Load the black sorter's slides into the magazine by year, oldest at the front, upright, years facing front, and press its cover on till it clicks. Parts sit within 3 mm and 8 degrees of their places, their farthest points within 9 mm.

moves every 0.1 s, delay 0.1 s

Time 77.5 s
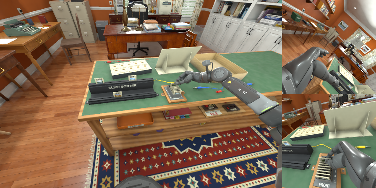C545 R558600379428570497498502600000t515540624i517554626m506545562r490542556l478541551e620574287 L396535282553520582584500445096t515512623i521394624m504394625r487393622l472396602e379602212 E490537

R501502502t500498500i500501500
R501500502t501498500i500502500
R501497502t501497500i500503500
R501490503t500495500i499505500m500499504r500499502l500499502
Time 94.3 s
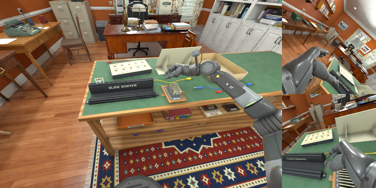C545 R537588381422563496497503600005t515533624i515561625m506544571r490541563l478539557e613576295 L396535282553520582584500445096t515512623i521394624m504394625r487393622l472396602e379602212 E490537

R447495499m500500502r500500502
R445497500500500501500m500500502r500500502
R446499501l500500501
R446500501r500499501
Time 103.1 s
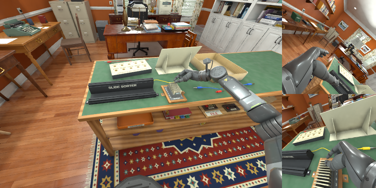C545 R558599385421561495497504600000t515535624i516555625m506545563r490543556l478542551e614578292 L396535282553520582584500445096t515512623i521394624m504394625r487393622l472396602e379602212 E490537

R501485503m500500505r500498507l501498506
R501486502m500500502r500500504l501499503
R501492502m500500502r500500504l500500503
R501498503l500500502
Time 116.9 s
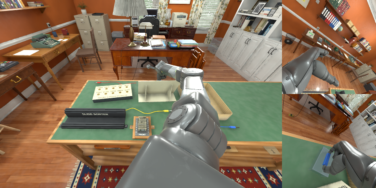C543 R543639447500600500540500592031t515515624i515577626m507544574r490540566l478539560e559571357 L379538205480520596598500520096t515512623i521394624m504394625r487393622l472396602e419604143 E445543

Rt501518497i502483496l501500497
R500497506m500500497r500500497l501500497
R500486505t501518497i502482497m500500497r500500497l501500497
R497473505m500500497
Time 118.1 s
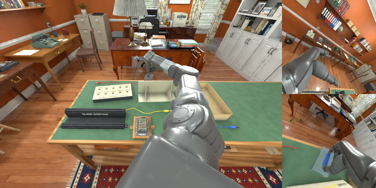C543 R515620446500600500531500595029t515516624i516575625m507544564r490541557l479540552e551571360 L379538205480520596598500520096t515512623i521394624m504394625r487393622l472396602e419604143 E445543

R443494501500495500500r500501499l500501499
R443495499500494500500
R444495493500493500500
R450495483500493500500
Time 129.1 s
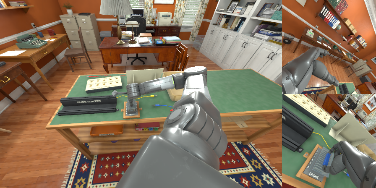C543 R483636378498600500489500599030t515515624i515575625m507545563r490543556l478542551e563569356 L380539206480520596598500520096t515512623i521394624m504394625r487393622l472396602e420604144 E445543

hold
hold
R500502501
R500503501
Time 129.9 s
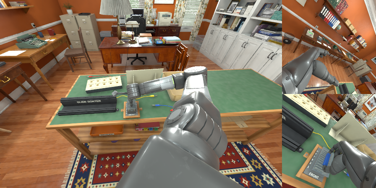C543 R483636378498600500489500599030t515515624i515575625m507545563r490543556l478542551e563569356 L380539206480520596598500520096t515512623i521394624m504394625r487393622l472396602e420604144 E445543

Rt500498500
R500504502t500498500i500501500
Rt500498500i500502500
Rt500495500i500506500m500500502r500499501l500499501
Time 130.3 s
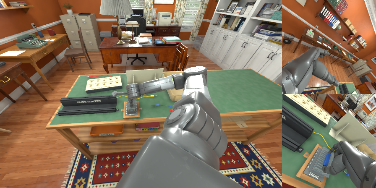C543 R483636378498600500489500599033t515513625i515577625m507545563r490543556l478542551e563569356 L380539206480520596598500520096t515512623i521394624m504394625r487393622l472396602e420604144 E445543

Rt500493500i500510500m500499505r500498504
Rt500493500i500507500m500500506r500499503l501498505
Rt500494500i500502500m500500506r500499507l501499503
R499502502m500500505l501499506
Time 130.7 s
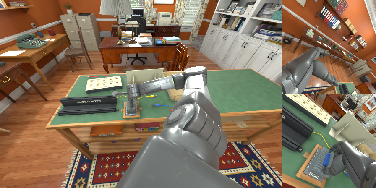C543 R483637378498600500489500599042t515508625i515586625m507544568r490541559l478540553e563569356 L380539206480520596598500520096t515512623i521394624m504394625r487393622l472396602e420604144 E445543

R499495501t501498499m500499504r500499504
R499487501t500501500i500498500m500499503r500500503l500499504
R501480499t500509500i500492500m500499500r501500500l500500501
R504477494t500517500i501485499m500500497r500500497l501500498
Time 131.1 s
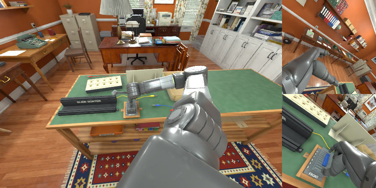C543 R483634377498600500489500599045t515505624i515585625m507544573r490540565l479539559e563568356 L380539206480520596598500520096t515512623i521394624m504394625r487393622l472396602e420604144 E445543

R509474485t500502500i500501500m500500501r500500501l501500500
R513475477t500495500i500509500r500500502l500500501
R516476472r500500502
R515478473i500504500
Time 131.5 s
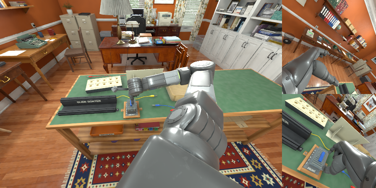C543 R487623371498600500489499599036t515512625i515581625m507543574r490540566l479539559e567560355 L380539206480520596598500520096t515512623i521394624m504394625r487393622l472396602e420604144 E445543

R512483479
R507490487
R503497495
R501501500
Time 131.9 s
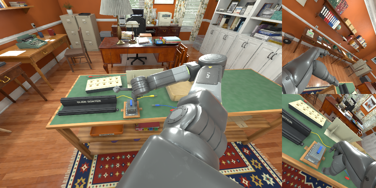C543 R492615362498600501489499599041t515508624i515585625m507543575r490540566l479539559e572553353 L380539206480520596598500520096t515512623i521394624m504394625r487393622l472396602e420604144 E445543

R500502502
hold
hold
hold
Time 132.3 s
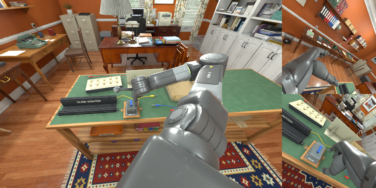C543 R492614361498600500489500599041t515508624i515585625m507543575r490540566l479539559e572552352 L380539206480520596598500520096t515512623i521394624m504394625r487393622l472396602e420604144 E445543

hold
hold
hold
hold
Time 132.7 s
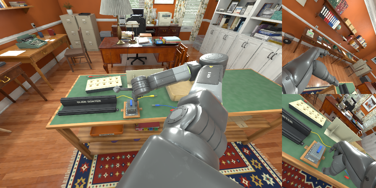C543 R492614361498600500489500599041t515508624i515585625m507543575r490540566l479539559e572552352 L380539206480520596598500520096t515512623i521394624m504394625r487393622l472396602e420604144 E445543

hold
hold
hold
hold
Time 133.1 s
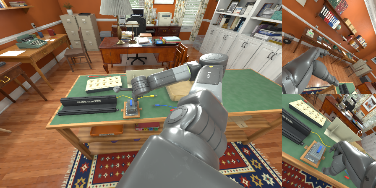C543 R492614361498600500489500599041t515508624i515585625m507543575r490540566l479539559e572552352 L380539206480520596598500520096t515512623i521394624m504394625r487393622l472396602e420604144 E445543

done
